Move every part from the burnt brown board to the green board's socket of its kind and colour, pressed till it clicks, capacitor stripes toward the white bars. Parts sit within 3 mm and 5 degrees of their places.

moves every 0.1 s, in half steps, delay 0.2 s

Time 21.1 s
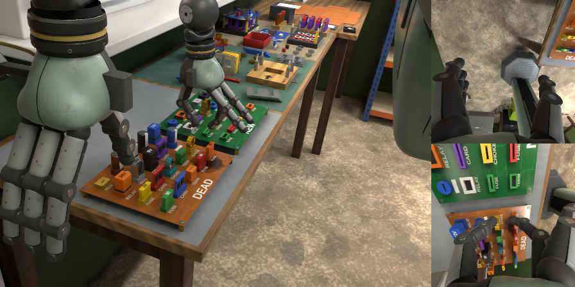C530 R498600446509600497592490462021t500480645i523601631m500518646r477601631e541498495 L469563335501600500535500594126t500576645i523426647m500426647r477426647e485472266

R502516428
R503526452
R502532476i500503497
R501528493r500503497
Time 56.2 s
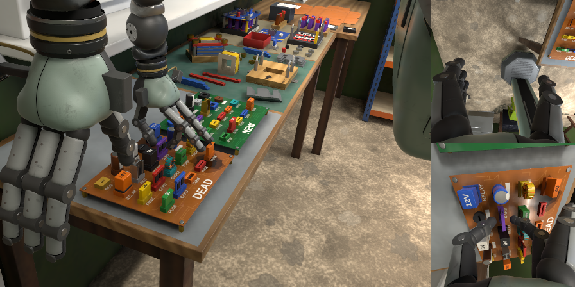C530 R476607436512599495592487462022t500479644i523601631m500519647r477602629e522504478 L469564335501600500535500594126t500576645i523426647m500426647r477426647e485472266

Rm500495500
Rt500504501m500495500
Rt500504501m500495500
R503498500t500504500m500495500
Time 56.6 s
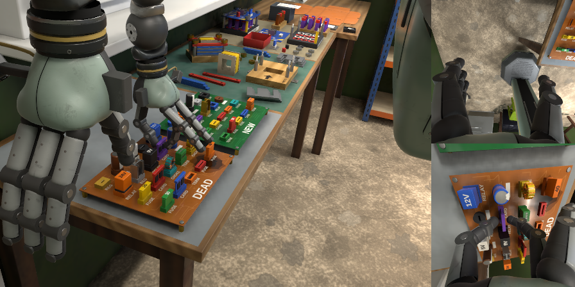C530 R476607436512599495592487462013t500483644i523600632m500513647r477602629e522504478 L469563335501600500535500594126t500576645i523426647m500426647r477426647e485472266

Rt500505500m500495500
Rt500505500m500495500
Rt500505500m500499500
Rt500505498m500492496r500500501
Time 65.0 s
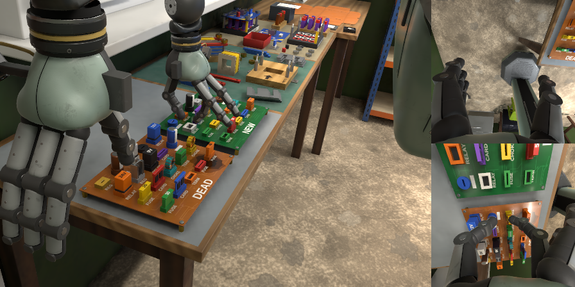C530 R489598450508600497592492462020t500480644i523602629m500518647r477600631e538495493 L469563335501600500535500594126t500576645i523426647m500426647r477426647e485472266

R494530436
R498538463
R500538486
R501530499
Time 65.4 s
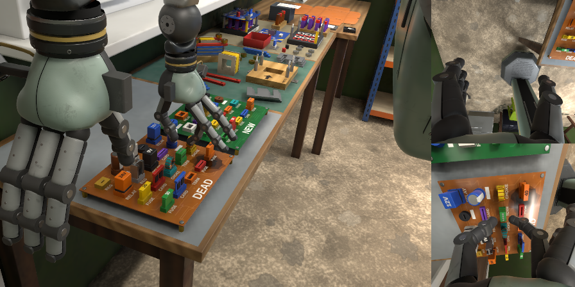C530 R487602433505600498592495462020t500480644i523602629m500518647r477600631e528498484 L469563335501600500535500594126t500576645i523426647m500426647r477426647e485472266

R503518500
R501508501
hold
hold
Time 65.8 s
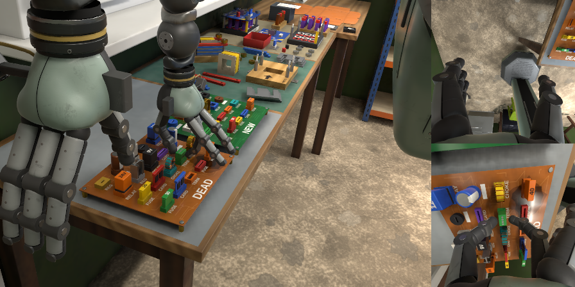C530 R487608431505600498592495462020t500480644i523602629m500518647r477600631e526503483 L469563335501600500535500594126t500576645i523426647m500426647r477426647e485472266

hold
hold
R504498501
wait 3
R501502501500500503500t500502501m500496500r500502498
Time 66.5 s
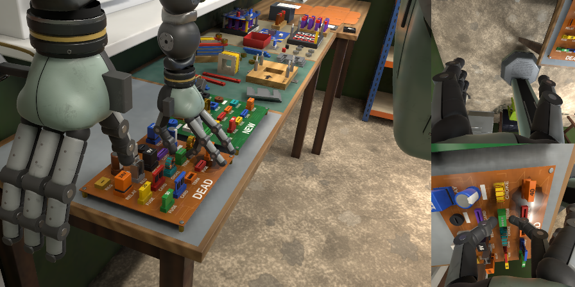C530 R487609431505600498592495462020t500480644i523602629m500518647r477600631e526503483 L469563335501600500535500594126t500576645i523426647m500426647r477426647e485472266

R503502503t500504501m500495500
Rt500504500m500495500
Rt500505500m500494500r500503497
Rt500503500m500494500
Rt500505498m500492497r500503497
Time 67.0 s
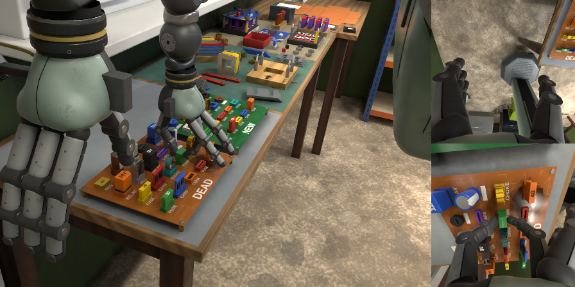C530 R487609431504600498592496462013t500483645i523602629m500514647r477599632e527503483 L469563335501600500535500594126t500576645i523426647m500426647r477426647e485472266

Rt500516493i500498502m500476487r500501499
Rt500526486i500496503m500464475r500498502
Rt500528484i500494505m500461472r500495504
Rt500528484i500494505m500461472r500494504
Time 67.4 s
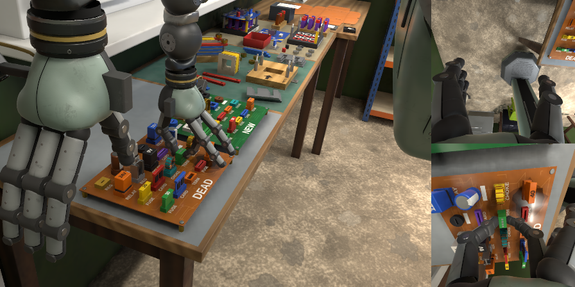C530 R487609431504600498592496462008t500485645i523601630m500511647r477598633e527503483 L469564335501600500535500594126t500576645i523426647m500426647r477426647e485472266

Ri500494505m500461473r500494504
R501492499i500493505r500494504
R501488499i500493504r500493504
R501480499i500493504r500493504
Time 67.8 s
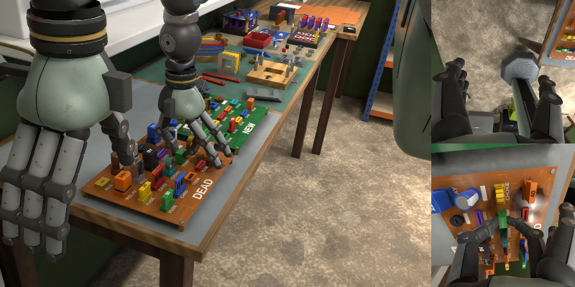C530 R487609431504600498592496462007t500486644i523594636m500511646r477591638e527503483 L469563335501600500535500594126t500576645i523426647m500426647r477426647e485472266

R501472501i500493504r500495503
R501468501r500495503
R504474501t500527485i500495503
R511470511i500495503r500498501
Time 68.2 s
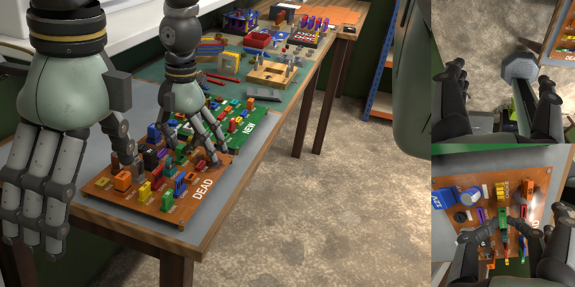C530 R487606431504600498592496462007t500486644i523587640m500511646r477584642e527502484 L469563335501600500535500594126t500576645i523426647m500426647r477426647e485472266

R522466526e524472519
R540472547499502499500i500495503e543476536
R557480564499500496500
R566490576496500493500
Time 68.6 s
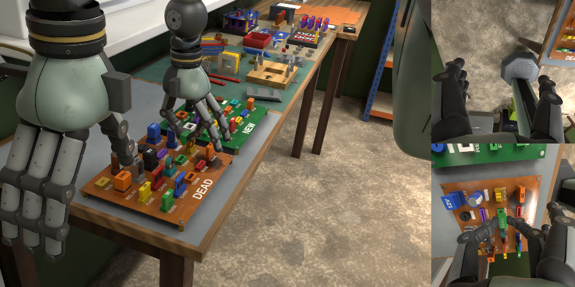C530 R490599435504600498592496462007t500486644i523581644m500511646r477581644e530497486 L469564335501600500535500594126t500576645i523426647m500426647r477426647e485472266

R566498579497500491500
R563510573499500493500
R554520561499500496500
R539532546
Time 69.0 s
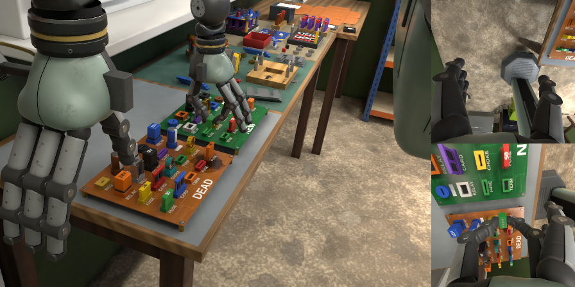C530 R503598451508600496592491462007t500486644i523578645m500511646r477581644e545496498 L469563335501600500535500594126t500576645i523426647m500426647r477426647e485472266

R525536529
R513532513501498499500
R504520501
R501510499
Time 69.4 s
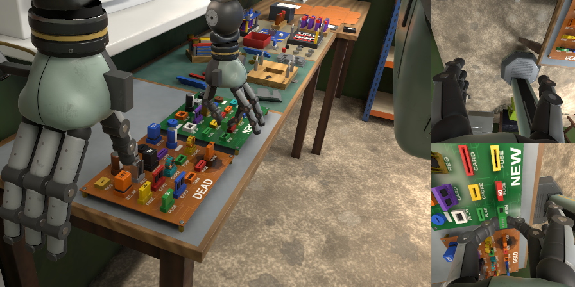C530 R511605460510599495592489462007t500486644i523577645m500511646r477581644e555500504 L469563335501600500535500594126t500576645i523426647m500426647r477426647e485472266

hold
hold
hold
hold
hold
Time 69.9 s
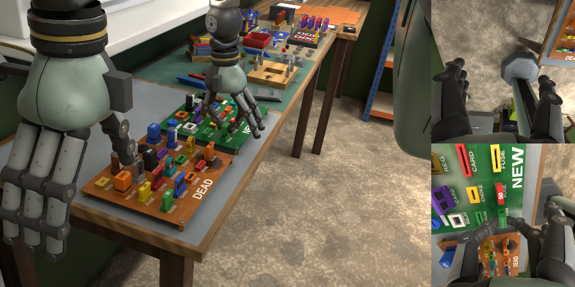C530 R511607460510599495592489462007t500486644i523577645m500511646r477581644e555501503 L469563335501600500535500594126t500576645i523426647m500426647r477426647e485472266

R500498497
hold
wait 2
R501502499500502500500
R501504499
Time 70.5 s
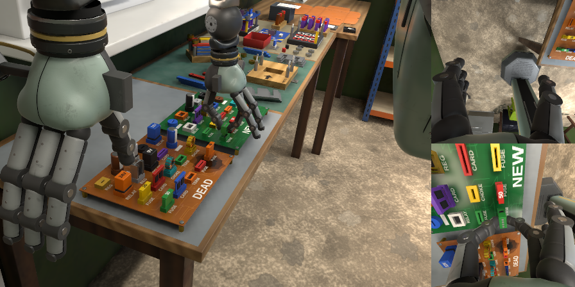C530 R510607460510599496592489462007t500486644i523577645m500511646r477581644e554501503 L469563335501600500535500594126t500576645i523426647m500426647r477426647e485472266

R501504499e496498499
R501506499e494500497
R501508499e494504497
R503510500e496506499
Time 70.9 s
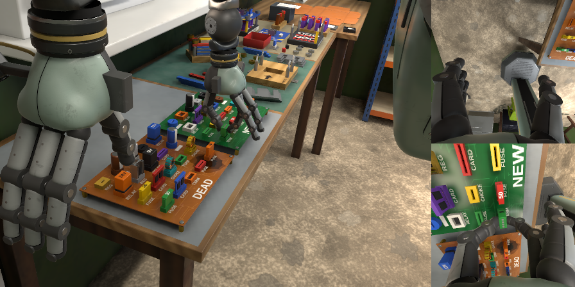C530 R510608459510599495592489462007t500486644i523577645m500511646r477581644e554501503 L469564335501600500535500594126t500576645i523426647m500426647r477426647e485472266

R501514501e493504499
R500520500
R500524500
R500526500
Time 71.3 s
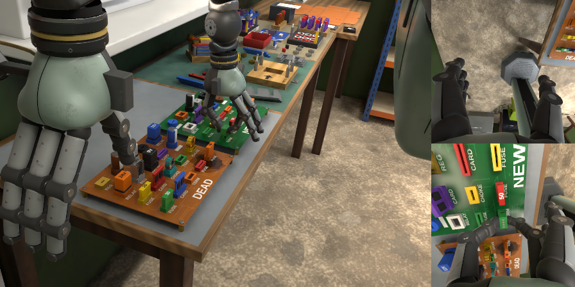C530 R510609460510599495592489462007t500487643i523577645m500512646r477581644e554501503 L469563335501600500535500594126t500576645i523426647m500426647r477426647e485472266

R500520500
R501520499
hold
hold
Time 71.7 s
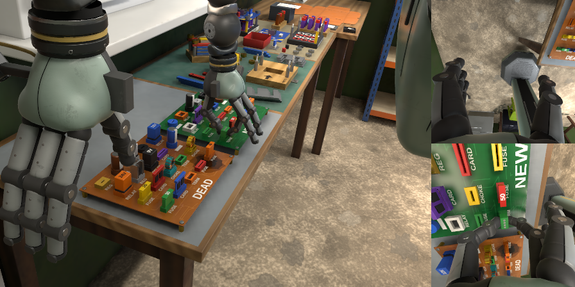C530 R510610460510599496592489462007t500489642i523577645m500513646r477581644e553502503 L469563335501600500535500594126t500576645i523426647m500426647r477426647e485472267

R501512499
R501506499
R501502499
R501498499
hold
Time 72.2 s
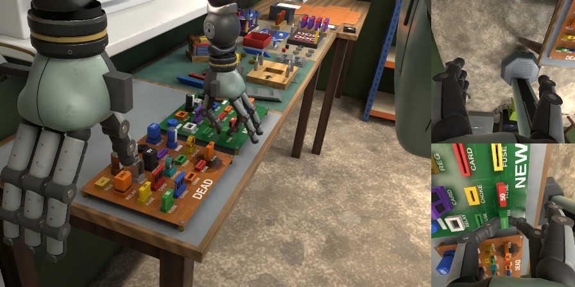C530 R510610460510599495592489462007t500489642i523577645m500513646r477581644e553502503 L469564335501600500535500594126t500576645i523426647m500426647r477426647e485472267

R501500499
hold
hold
R501498499501500504500
R501496499503500509500
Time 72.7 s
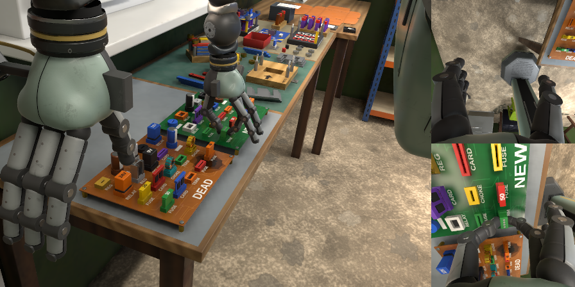C530 R510610460510599495592489462007t500488643i523577645m500513646r477581644e553502503 L469563335501600500535500594126t500576645i523426647m500426647r477426647e485472266

hold
R500494500
hold
hold
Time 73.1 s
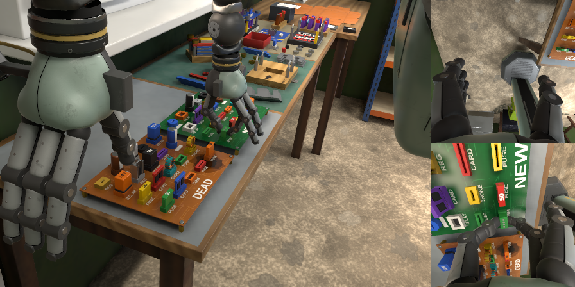C530 R510609460507600496592492462007t500487643i523577645m500512646r477581644e555502503 L469563335501600500535500594126t500576645i523426647m500426647r477426647e485472266

R500498500t500520490m500468482r500499500
R500500500t500507497m500488495
Rt500499500m500499500r500501500
Rm500501500r500501500
Rt500499500
R501498499t500499500
